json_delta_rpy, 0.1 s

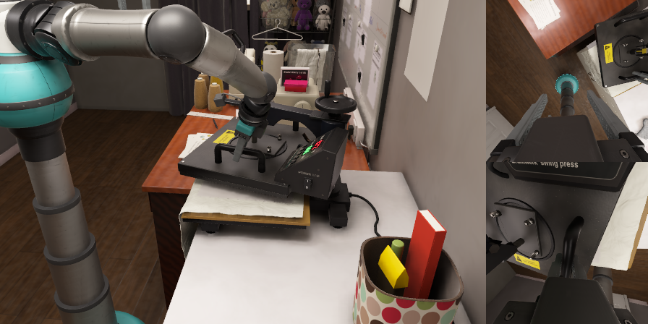R 287 -400 1109, 20 41 -89, -95 -15 -28, 19. L 339 -26 1409, 0 0 -100, 0 -100 0, 80. Camera -480 -925 1583, 73 49 -47, 55 -84 -1

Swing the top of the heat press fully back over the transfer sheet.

{"right": {"position": {"x": -9.1, "y": -11.8, "z": 0.1}, "rotation": {"roll": 0.0, "pitch": 0.0, "yaw": 3.1}, "grip": 0.01}}
